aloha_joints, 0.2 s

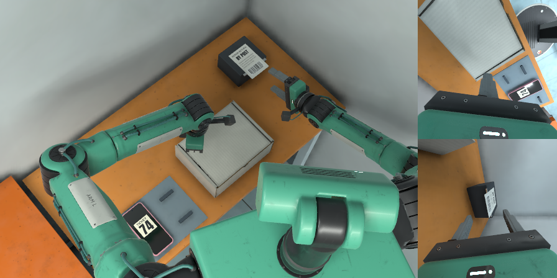R joints 19 37 -45 68 30 9 -76, 691 -318 93, 89 35 -30, 28 11 95, 72. L joints 67 17 -100 88 68 -74 -37, 529 5 163, 0 0 -100, -92 39 0, 0. Torso joints 930. Base. Camera -76 240 1629, 38 -17 -91, -34 -94 4
[1.165, 0.293, -1.740, 1.538, 1.178, -1.283, -0.641, 0.00, 0.331, 0.647, -0.779, 1.179, 0.526, 0.163, -1.332, 0.66, 0.930, 0.000, 0.000, 0.000]

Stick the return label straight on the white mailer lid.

[1.165, 0.293, -1.740, 1.537, 1.179, -1.283, -0.643, 0.00, 0.400, 0.606, -0.833, 1.090, 0.516, 0.184, -1.304, 0.35, 0.930, 0.000, 0.000, 0.000]
